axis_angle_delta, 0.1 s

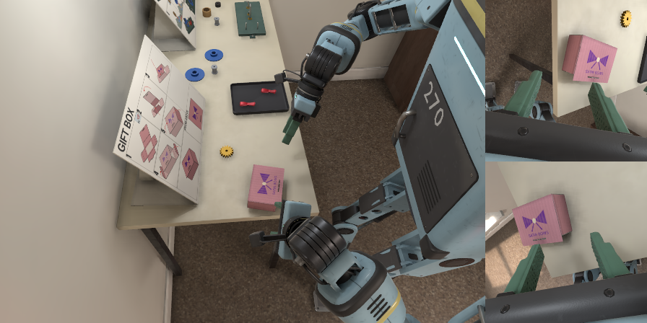R 337 -158 910, 32 41 -86, -10 -88 -46, 60. L 363 99 908, 22 -53 -82, -9 -85 53, 60. Base. Camera 434 380 1574, 3 -55 -83, -100 -6 1

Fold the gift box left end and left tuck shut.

done
